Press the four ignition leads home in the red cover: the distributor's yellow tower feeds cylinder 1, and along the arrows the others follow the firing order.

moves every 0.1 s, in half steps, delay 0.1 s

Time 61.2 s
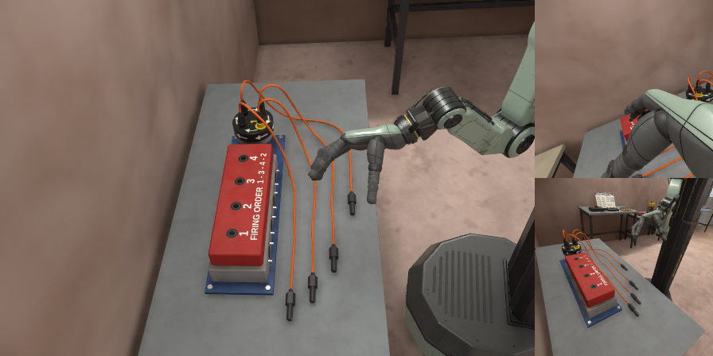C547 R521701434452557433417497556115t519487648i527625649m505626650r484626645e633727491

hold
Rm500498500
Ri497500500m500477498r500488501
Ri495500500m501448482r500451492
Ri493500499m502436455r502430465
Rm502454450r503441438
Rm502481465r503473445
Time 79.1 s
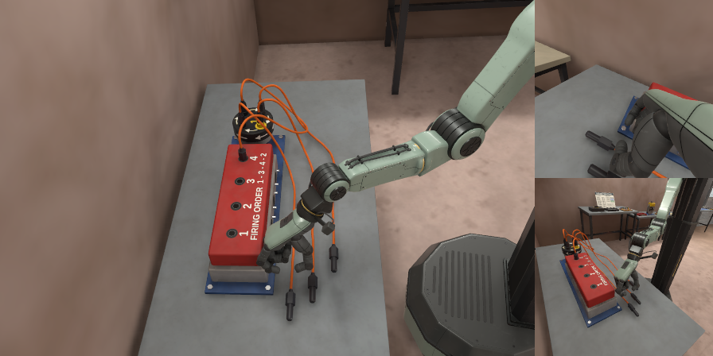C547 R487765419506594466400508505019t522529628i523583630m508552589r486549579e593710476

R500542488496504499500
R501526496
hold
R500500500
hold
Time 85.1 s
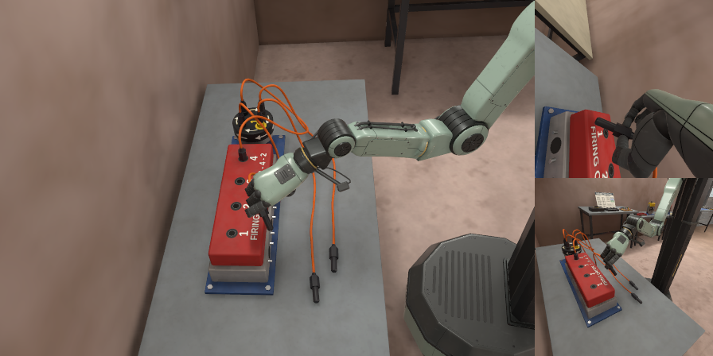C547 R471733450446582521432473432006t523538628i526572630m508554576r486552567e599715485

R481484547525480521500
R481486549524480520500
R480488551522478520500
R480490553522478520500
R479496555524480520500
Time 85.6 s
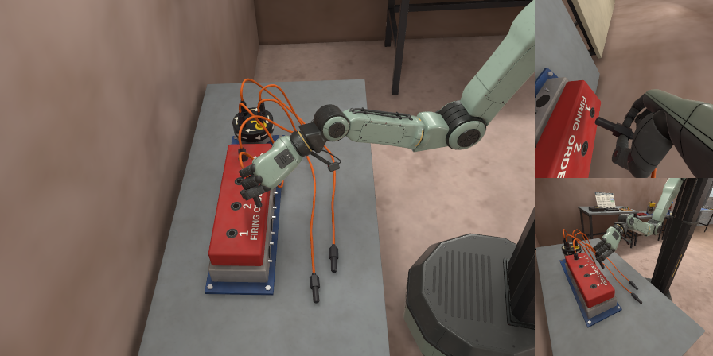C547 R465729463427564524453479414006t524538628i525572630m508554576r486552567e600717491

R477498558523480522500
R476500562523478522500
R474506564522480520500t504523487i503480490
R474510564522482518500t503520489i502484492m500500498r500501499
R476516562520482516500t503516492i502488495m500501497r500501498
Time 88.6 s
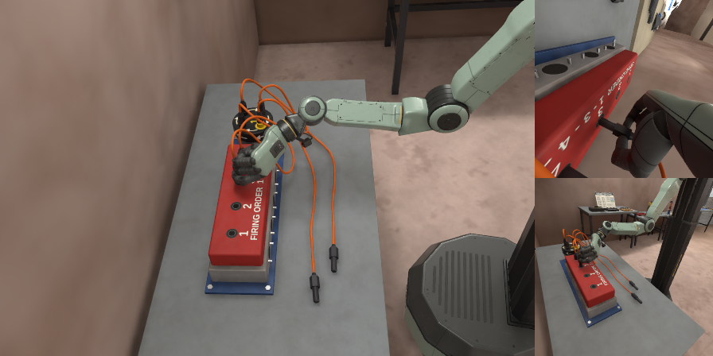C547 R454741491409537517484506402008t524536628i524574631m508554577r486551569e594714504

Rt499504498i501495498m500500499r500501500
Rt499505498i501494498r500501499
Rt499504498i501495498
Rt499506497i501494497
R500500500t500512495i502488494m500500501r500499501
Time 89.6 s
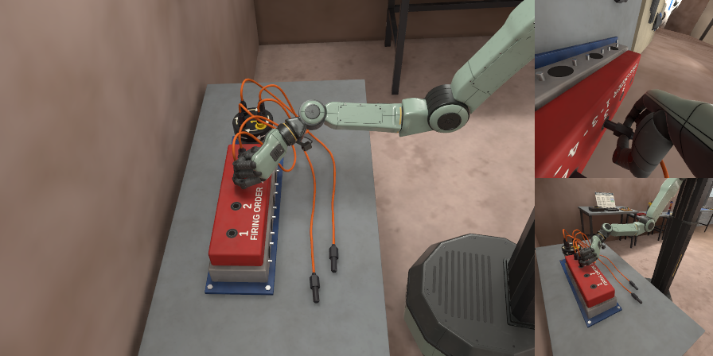C547 R454744491409536517483505402006t523538628i524573630m508554577r486551568e594714504

R503536505
R503544505
R505552505
R503554505
R505540505
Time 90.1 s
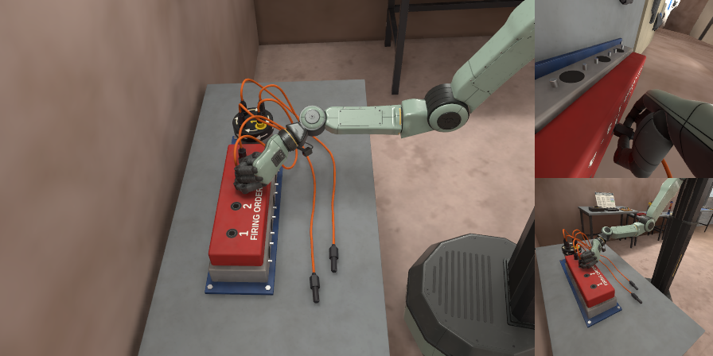C547 R454750491408536517483505402005t521539628i524573630m508554576r486552568e594713504

hold
Ri505475485
hold
hold
hold
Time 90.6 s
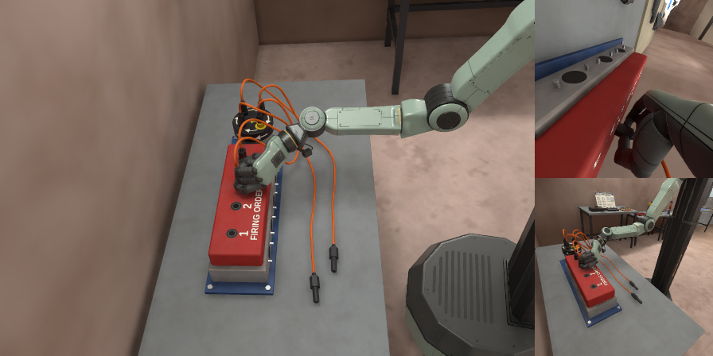C547 R453750491408536517483504402005t521539628i524573630m508554576r486552568e593713504

R507522505t503516492i503483491
R507512505t501504499i501495499
R505506505t500499500i500499500
R505500505i500499500
R503498504t500499499i500499499
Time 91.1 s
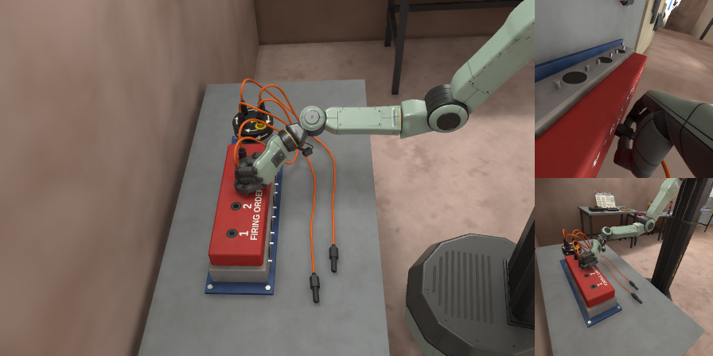C547 R454750491409537517483505402008t521538628i523576631m508554576r486552568e594714504

R505496503t500499500i500499499
R518490500t500496500i500501498
R536482497500500500500t501492501i500505498m500499505r500498504
R555474491493506495500t501491502i499508498m500498508r500499506
R564470485486512491500t501494501i499507500m500498509r500499506
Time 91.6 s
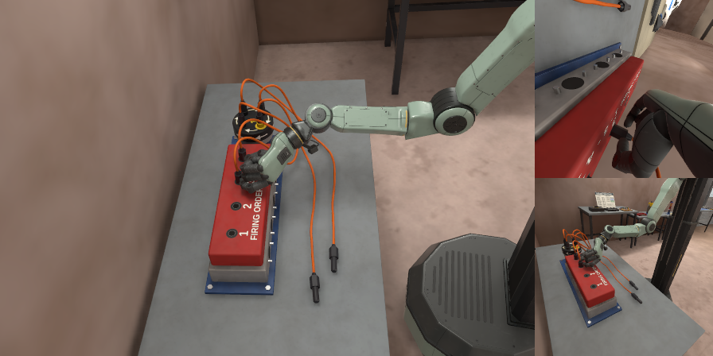C547 R459747491409538518483505402015t521532628i523580630m508553579r487551570e599716503

R561474481481518486500i500503501m500500507r500499506
R555480479478520482500m500501505r500498505
R549486478476522480500i500499500r500498505
R545490481476522480500r500499503
R543492479476522480500m500500501
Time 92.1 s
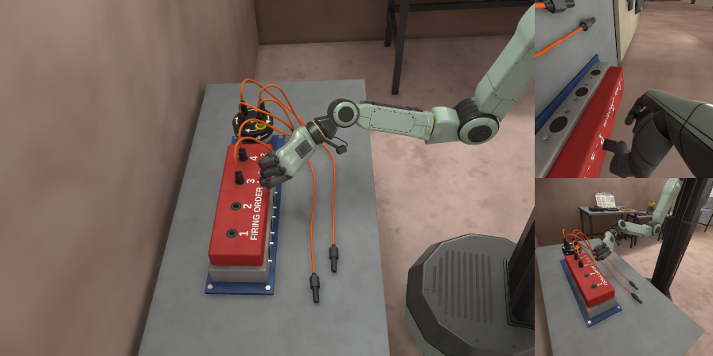C547 R475742486420555524465490407022t522528629i523585630m508552589r487548579e613723500

R538494478476522480500
R536500476476520480500
R534502477476520480500
R534504477475522479500
R532506477475522479500
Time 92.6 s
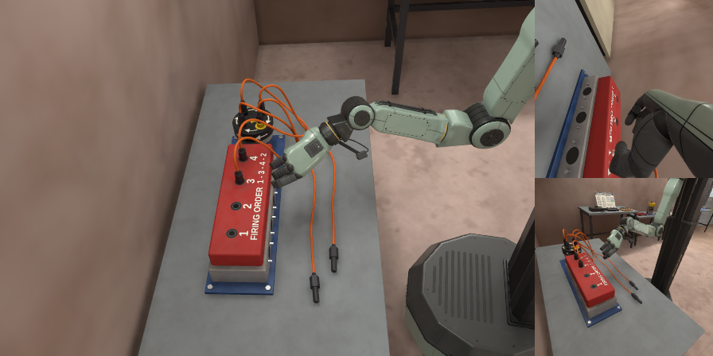C547 R487742480437574523444478420021t522528629i522585630m508552589r487548580e619725498

R530506476476522480500
R530508476476522480500
R528510476476522480500
R528512476476522480500
R528512476476520480500
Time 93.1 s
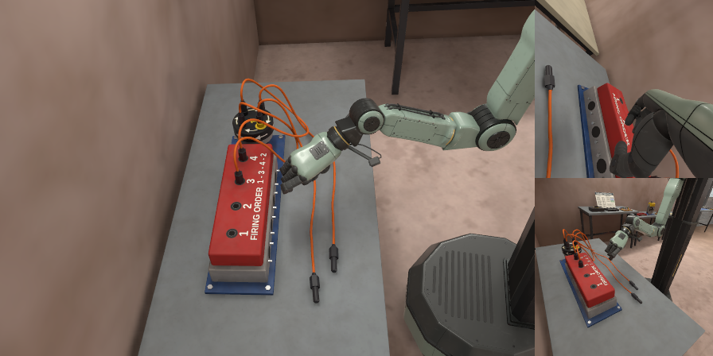C547 R496745473457589515424474440021t522528629i522585630m508552589r487548580e622725496

R528514476476520480500
R526516476476522480500
R525518474476522480500
R525518474476520480500
R526520476476520480500
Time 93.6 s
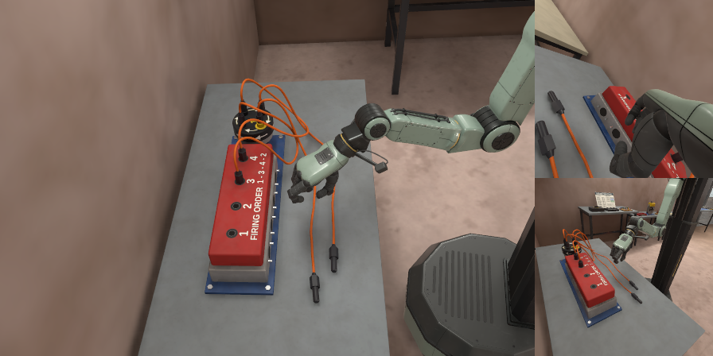C547 R504750465476597500410477463021t522528629i522585630m508552589r487548580e624726495

R525524474476522480500
R523526475476522480500
R523530475475520479500
R525534472475520479500
R523538473476522480500
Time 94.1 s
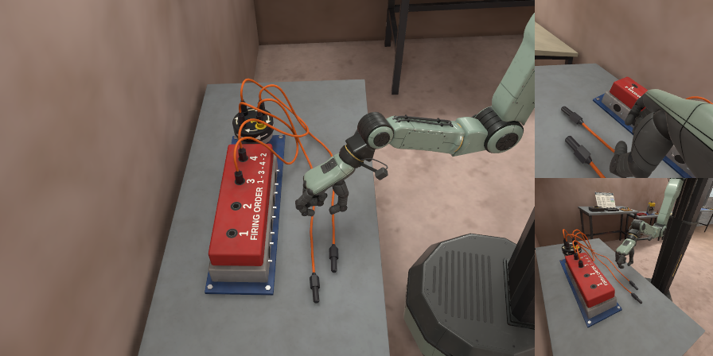C547 R511757457493598480401490487021t522528629i522585630m508552589r487548580e626726495

R521544473476522482500
R519550474478520482500
R518556476478518482500
R511552483485512489500
R504544491493506493500
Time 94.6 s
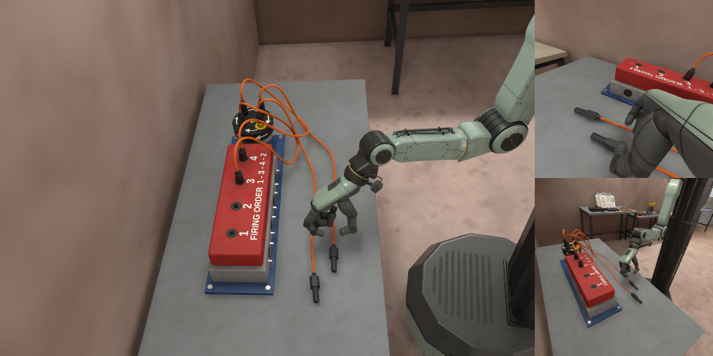C547 R517770449503592460400506506021t522528629i522585630m508552589r487548580e629727495

R501524496
hold
hold
R502516498
R501532496
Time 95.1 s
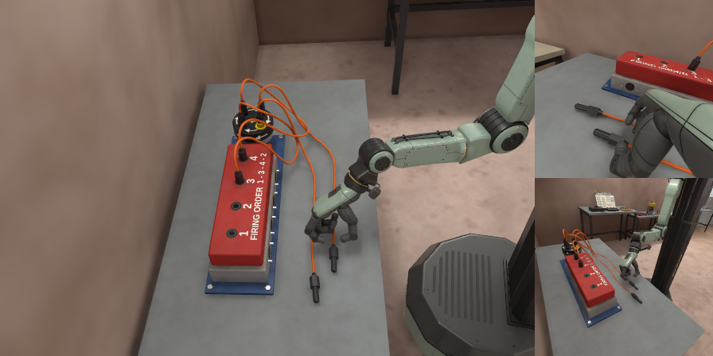C547 R517775448504591458401508508021t522528629i522585630m508552589r487548580e629727495

R501542494
R499542494
R499536494
R499526496
hold
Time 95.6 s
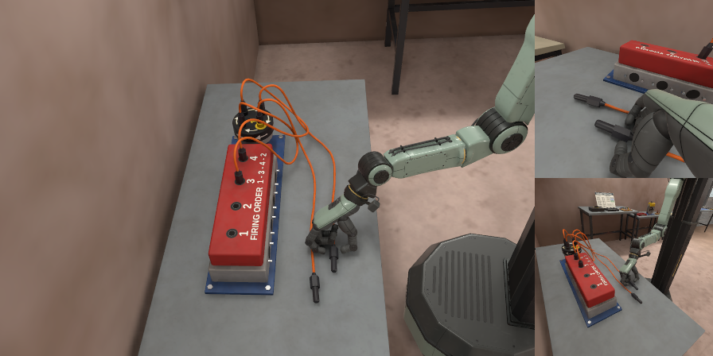C547 R517785446504591458401508507021t522528629i522585630m508552589r487548580e629727494

R502504502500502500500
Ri500501501
hold
Rt501502500i500499501
R502504500t500505500i500496501
hold
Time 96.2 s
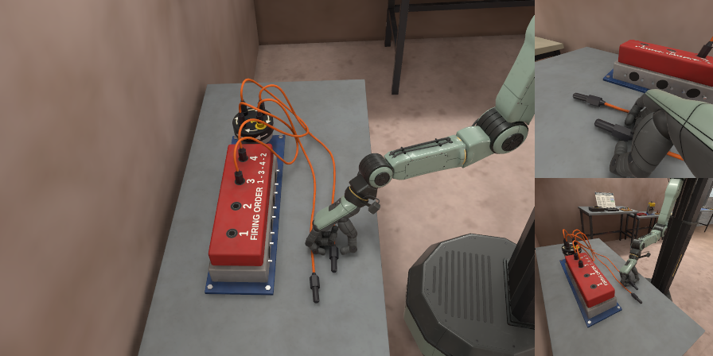C547 R517786446503591458401507508020t522529629i523584630m508552589r487548580e629727494

Rt500504500i500496501
Ri500496501
Ri500495501
Rt500502500i501495500
Rt500498500i501495500
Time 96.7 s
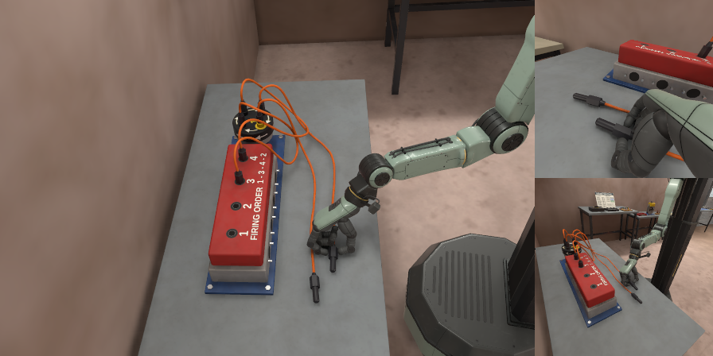C547 R517786446503591458401507508012t522534629i523577631m508552589r487548580e629727494

Rt500499500i500499500
Rt501509496i501492496m500500498r500500498
Rt502520491i503484491m500500496r500500496
Rt503526487i505478487
Ri504480489m500500496r500500496
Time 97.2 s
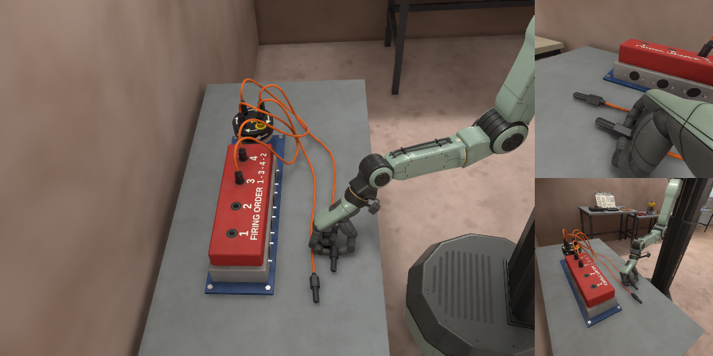C547 R517786446504591458401508508007t522535628i525571628m508553586r487548577e629727494

Rt502523489i503483492m500500496r500500497
Rt502518492i502486495m500500496r500500497
Rt503520490i502484493m500500496r500501497
Rt504523488i501481491m500500496r500501497
Rt505525486i503479488r500501497
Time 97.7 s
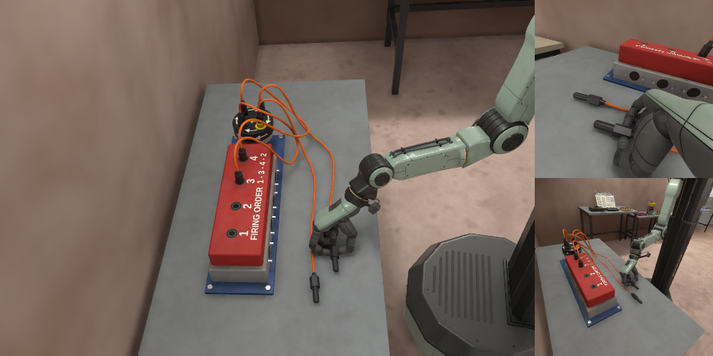C547 R517786446504591458401508508006t521537628i528571629m508553580r487549572e629727494

R498488500m500501497r500501497
R498470500
R492446502505494505500t505522488i504481491m500501498r500501498
R489432504513488512500t505518490i503485493m500501497r500501498
R485430505518484517500t504514493i502489496r500501498
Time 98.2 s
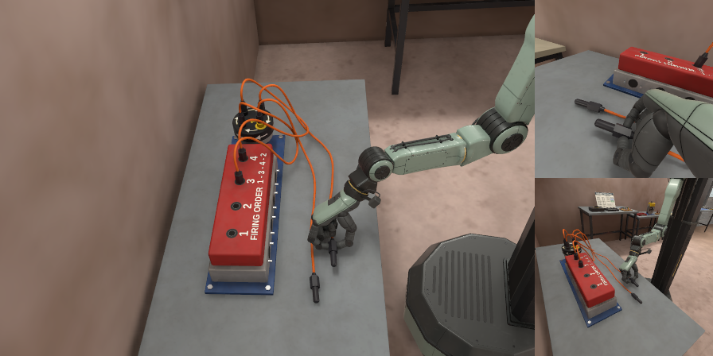C547 R516778447502592461400505505007t521537629i524572629m508554576r487550568e629727494

R480434504522480518500r500502499
R476440505522478518500t503517491i502487494m500500501
R475448505522480518500t503520489i503484491
R473452508522480520500t503522488i504482490
R475456507524480520500t503524486i504480489r500499501
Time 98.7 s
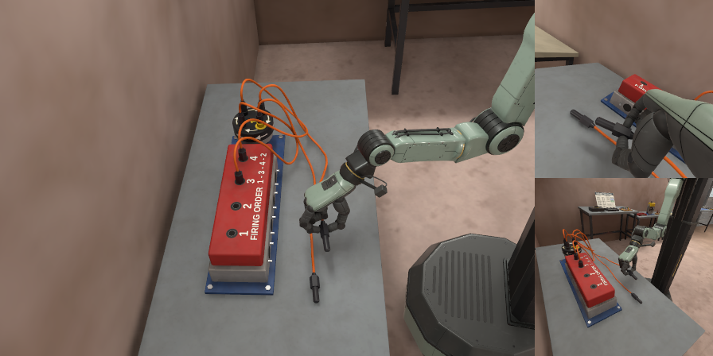C547 R510761449491598480402488486007t523537629i524572629m508554575r486552567e626726493

R473460508524480520500t503525485i504479488
R471462508522480520500
R471464508522480520500t504525486
R471468508522480520500t504524487i503479489
R471468508522480520500t504520489i502483491m500500499r500501499
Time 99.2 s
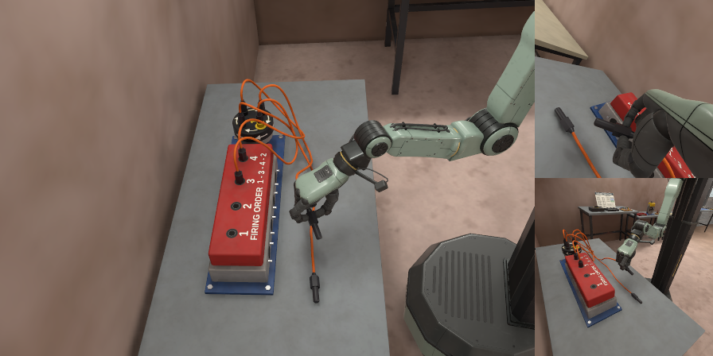C547 R501751452475597499410476464007t522538628i526572629m508554575r487552567e621725492

R471470510522480520500t503516492i501487494m500501498r500501498
R469472510522478520500t503512494i500490496
R469474510522480520500t503511494i499491496m501500500
R467474509522480520500t503514493i502489496m500499501r500500501
R465476509522480520500t501513493i502490496
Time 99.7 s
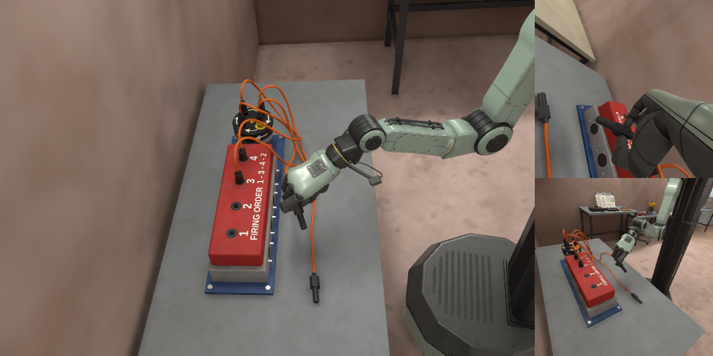C547 R492743456456589513424471441008t524537629i524573630m509555574r486552566e618724491

R466478511522480520500t501515492i502487494m500500501
R466478511522480520500t501518491i502484493m500500501
R464480512522480520500t501520489i503482491
R464482512522480520500t502523487i504480489
R462484512524480520500t503525486i505478488r500499501
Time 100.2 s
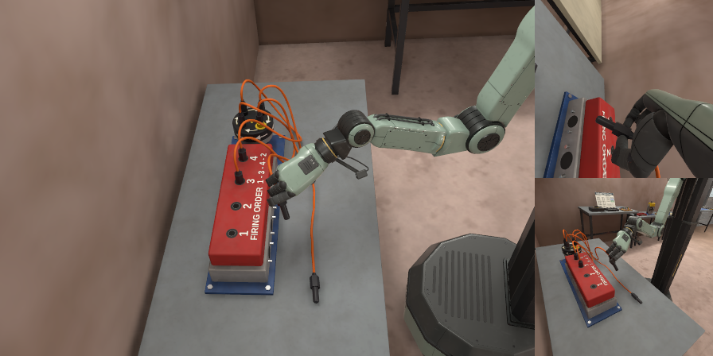C547 R481736459437575521443474422007t524537628i524572630m508554575r486552567e613722491

R460484512524480520500t502522488i504481490
R458486515522478520500t502518491i503485493m500500498r500501499
R456488515522478520500t501514493i502489495m500501498r500501498
R450488516522480520500t500511495i501491497m500500499
R448492517522480520500t501514493i502489495m500500501r500499500
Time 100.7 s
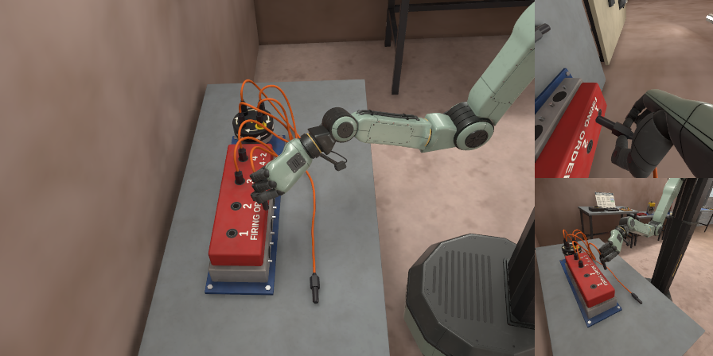C547 R469732463421557521464484408008t524537628i524572630m508555574r486553566e606720493

R445496519522480520500t501516491i503486493
R443502520522482518500t500514493i502488494
R449506519517484515500t501516492i502486493r500500501
R458508515513488512500t501519491i503483492
R475504509507494507500t502521489i504481490m500499501
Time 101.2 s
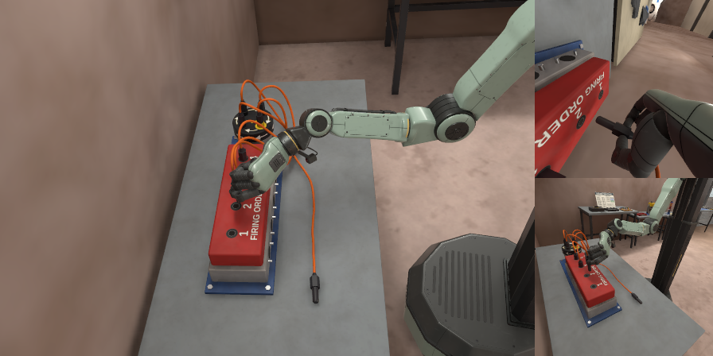C547 R453731468410540516481497402007t524537628i524572630m508555575r486552567e595714495

R493500504t502524487i504479488
Rt502525486i504478487
R502500500502500500500i504479488
hold
hold
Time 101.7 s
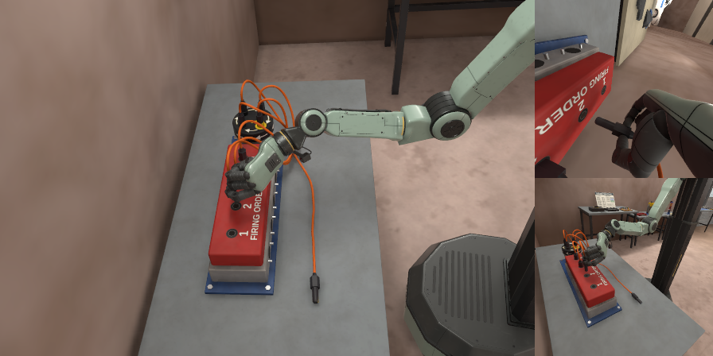C547 R451731469409538516483500401006t523538628i525572630m508554576r486552567e592713495

hold
R500506500
R500514500t502521489i502481490
R500516500t502517492i501485493
R500516500t502513493i500488495
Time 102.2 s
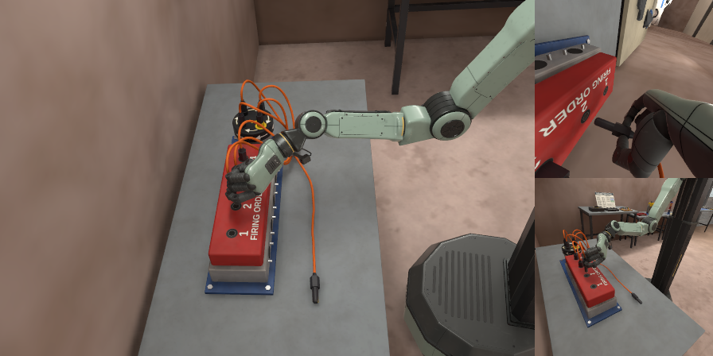C547 R451733468409538516483500401006t523538628i526572630m508554576r486552567e592713495

R500510498t502512494i500490496
Rt501510495i501491497
Rt501509495i502492496
Rt500509496i501492497
R500500502t500508496i501493497
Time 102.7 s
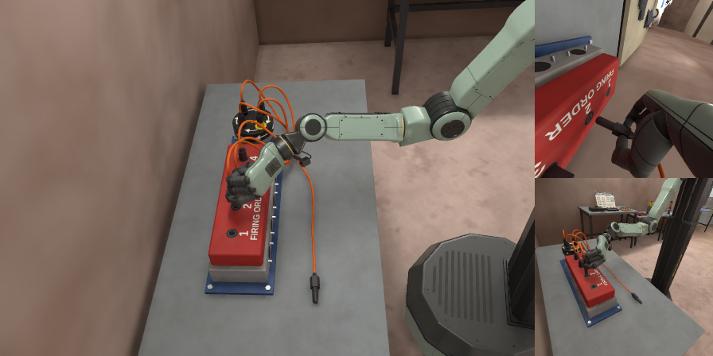C547 R451735468409538516483500401007t524537628i524573630m508554576r486552567e592713495

R500506502505498497500
R500512502509498494500
R500516500507500496500t500507496
R500518500t500505498i501496499
R500520500t499502499i500498500
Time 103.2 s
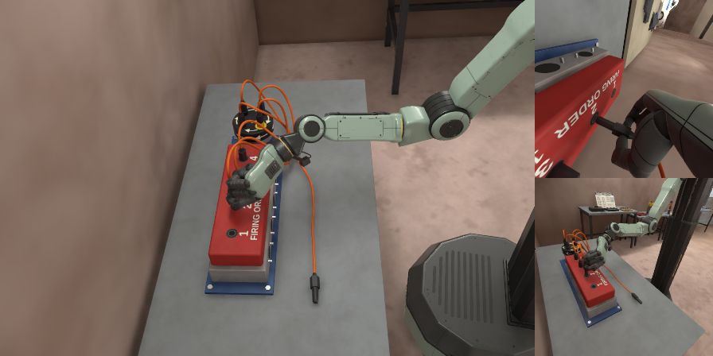C547 R451738468410539517484505401007t524537628i524573630m508554576r486552567e591712495

R500520502t499503498i500497499
R500514502t500504498i501495498
R500504500t500502498i501496498r500500501
Rt500503498m500500501
Rt499504498i501495498
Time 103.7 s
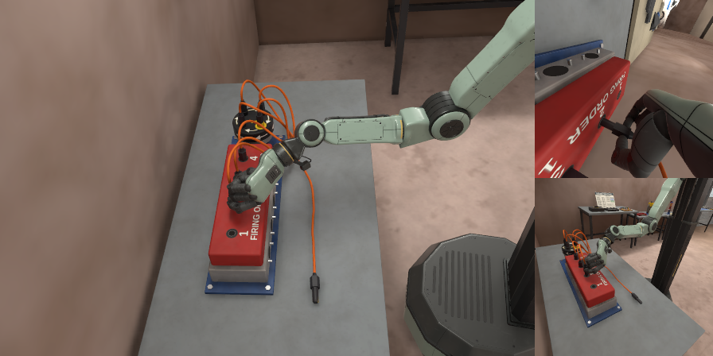C547 R451742469410539517483505402008t524537628i524574631m508554576r486552567e592712495

Rt499503499i500496498
R500502500t499507497i501492496m500500502r500499501
R500506500t500511496i502489495m500500501
R500514502t500511495i502489495
R502522502t501514494i502487494m500500499r500500499
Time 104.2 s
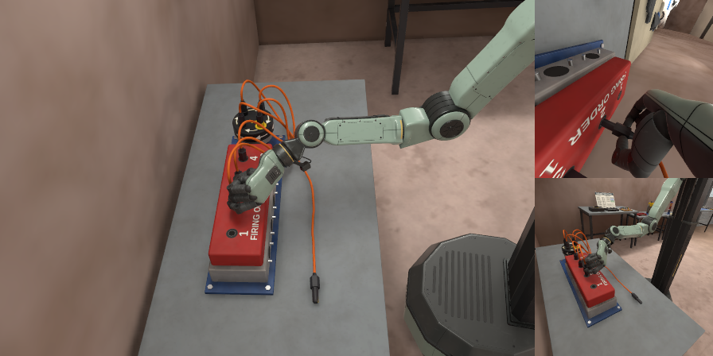C547 R451743468410539517483505402007t523537628i524573630m508554578r486551569e591712495

R503530504t502516493i503485493
R503536504t502518491i503483491m500500499r500501499
R501536504t503521490i504481490
R503544505t503523488i504479488
R505552505t504523488i505477487m500500499
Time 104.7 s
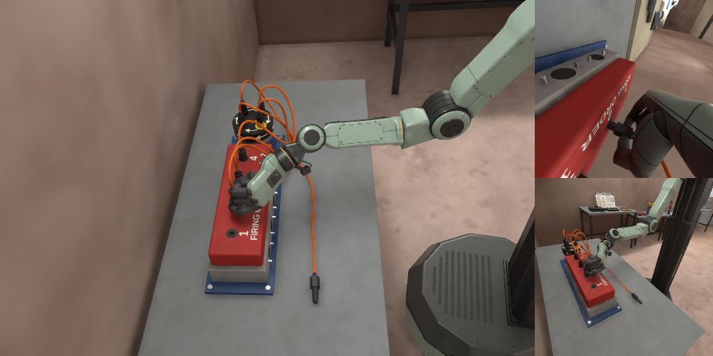C547 R451746469409538517483504402006t521538627i524573629m508554576r486552567e591712495

R505558505
R503544505
hold
hold
hold
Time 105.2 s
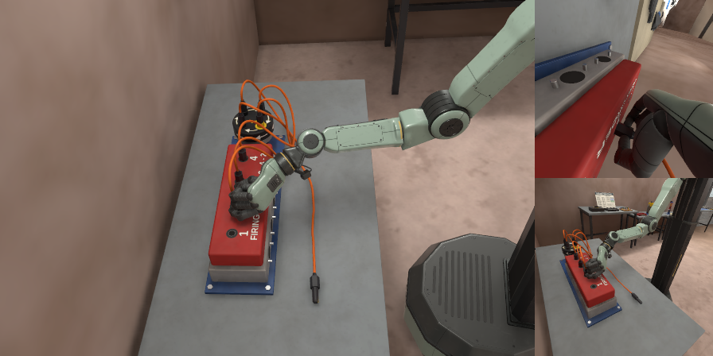C547 R451750469409539517483504402005t521539627i524573629m508554576r486552567e590711495

R505520505t503513495i503486494
R505510505t500501500i500498500
R505504505t500499500i500499500
R503500505i500499499
R503498504t500499499i500499499
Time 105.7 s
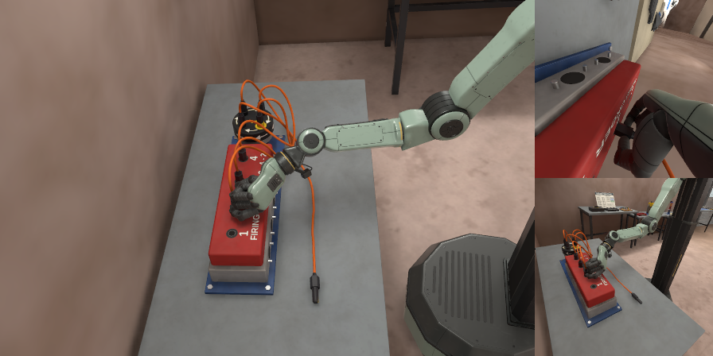C547 R452750469410540517483505402008t520538628i523576631m508554576r486552567e591712495

R505496503i500499499
R516488501t500495500i500502499
R534480497500502498500t501492501i500507499m500499506r500498505
R551474492493506493500t501492502i499508499m500499507r500499506
R558470486486510491500i499506500m500500507r500499506
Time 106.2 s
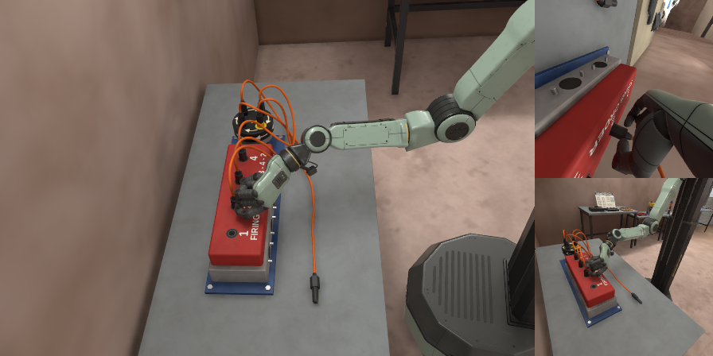C547 R457747469411541518482504402017t521531628i523581630m508553579r487551570e595715495

R556472482483516485500i499501500m500500507r500499506
R549478482478520482500t501500500m500500507r500498505
R543484481476522480500t501500500r500498504
R541488479478522480500r500499503
R536492478478520480500
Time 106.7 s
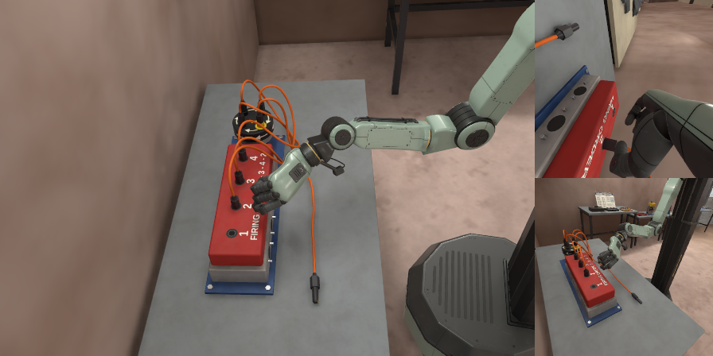C547 R471741464422558523465490407021t522528629i523584630m508553589r487548579e607720493

R534496477476520480500
R532498477476522480500
R530502476477522478500
R526504476477520478500
R525504474476520480500
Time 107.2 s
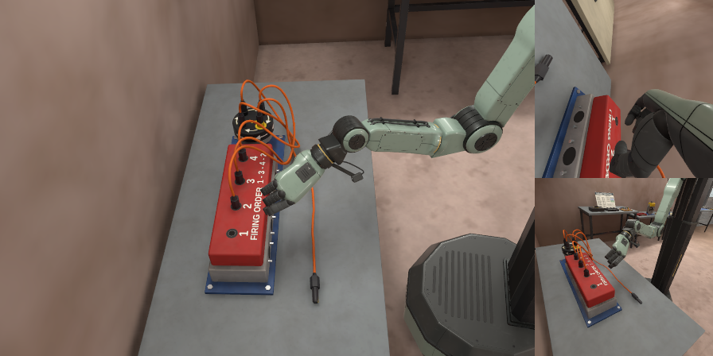C547 R481741458439577522445479419021t522528629i523584630m508553589r487548580e611722491

R525508474476522480500
R523510475478522480500
R521510475478520480500
R520512476478520480500
R519514474476520480500
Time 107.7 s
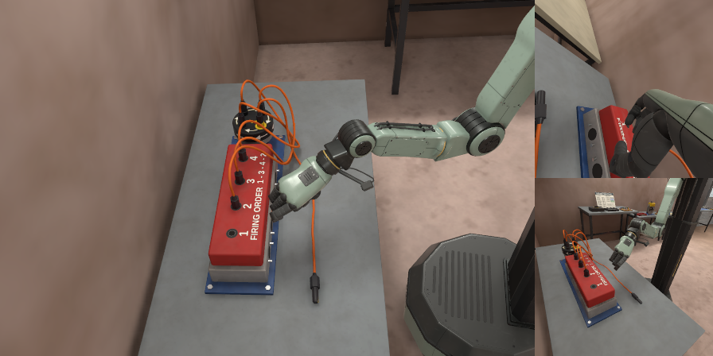C547 R488744450459590513426475438021t522528629i523584630m508553589r487548580e612722489

R520516476476520480500
R520518476478520480500
R519520474478520480500
R517522474478520480500
R516524476478522480500
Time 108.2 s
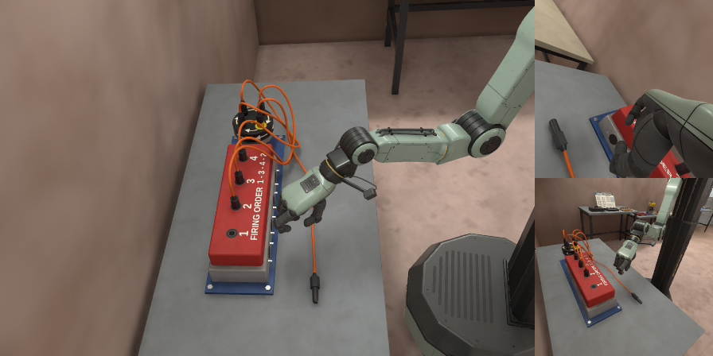C547 R494750442477597498411478460021t522528629i523584630m508553589r487548580e611721487

R516524476476522480500
R518526476476520480500
R517532474478520480500
R515534474478520480500
R513536475476520480500
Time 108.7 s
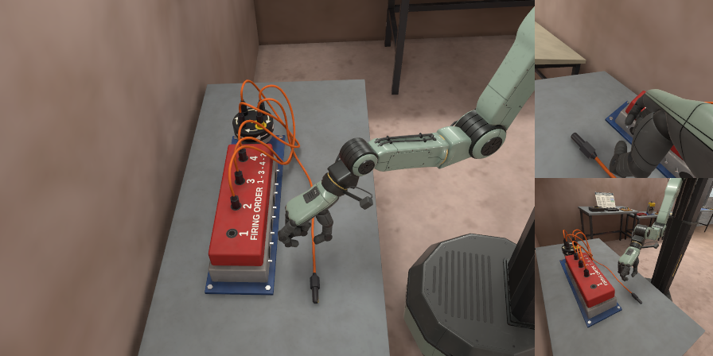C547 R500758435494598479402490483021t522528629i523584630m508553589r487548580e611721486

R512542477476520480500
R512550479478520480500
R508552480480520482500
R507550482485514489500
R504542489493506493500
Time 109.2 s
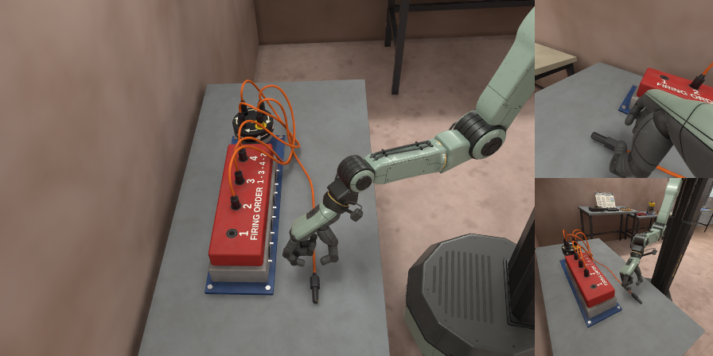C547 R503770427505591459400506502021t522528629i523584630m508553589r487548580e611721485

R501524496495502497500
R500506500498502500500
hold
hold
R499516496
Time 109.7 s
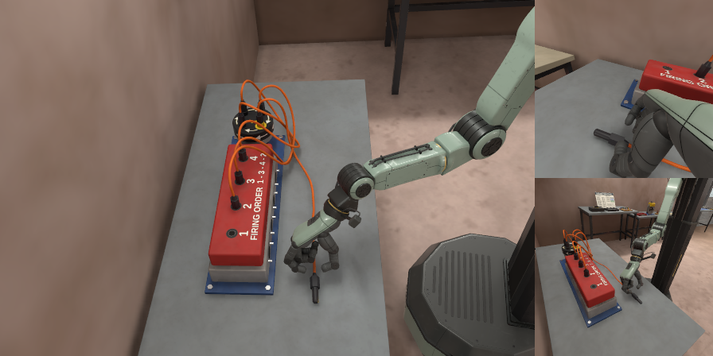C547 R503775426505590456400508504021t522528629i523584630m508553589r487548580e611721485

R499532494
R499540494
R499540494
R501536496
R502526498
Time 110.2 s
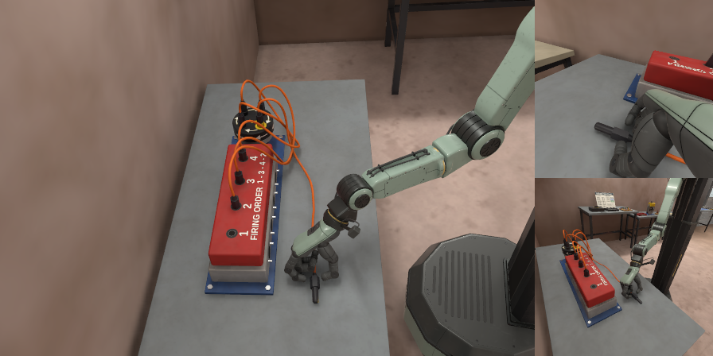C547 R503784425506590456400508504021t522528629i523584630m508553589r487548580e610720484

R500514498
hold
R502504500i500501501
Rm499500501
Ri500502502
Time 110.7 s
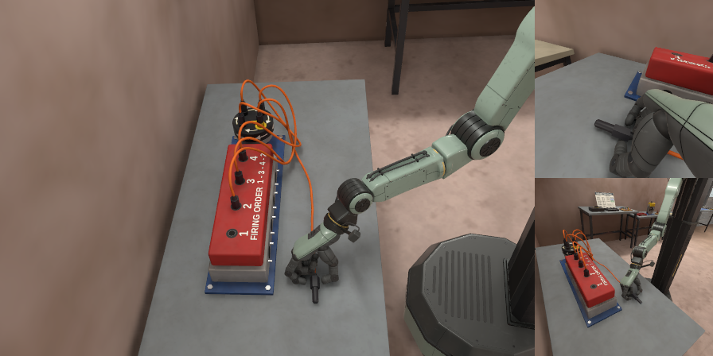C547 R503786425505590456400507504021t522528629i523584630m508553589r487548580e609720484

hold
Rt500504500i500497501
Rt500505500i500495501
Ri500495500
Rt500503500i501495500
Ri501495500
Rt500497499
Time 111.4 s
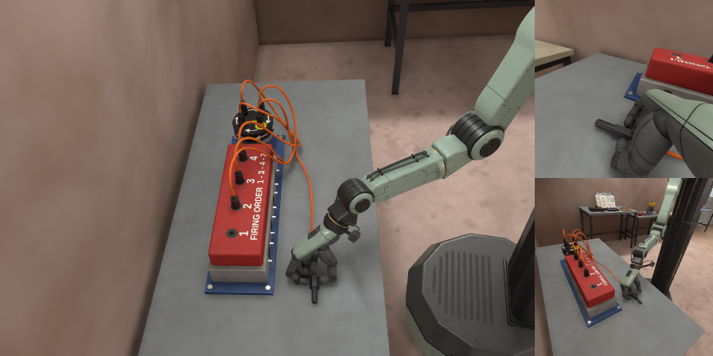C547 R503786425505590456400507504014t522533629i523579630m507553590r487548580e609720484

Ri500495500
Rt500497500i500495500
hold
Ri500499500
Rt501510497i502492496m501500498r500500498
